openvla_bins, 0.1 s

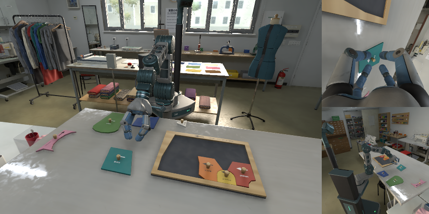R -110 121 699, -19 97 -18, -72 -26 -64, 38, tips 0 -29 157, 28 0 157, 0 29 157, -29 0 157. Base. Camera 516, 1 -89 -45

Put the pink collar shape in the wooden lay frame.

107 125 134 135 111 136 62 128 128 128 128 128 128 128 128 128 128 128 128 128 128 128
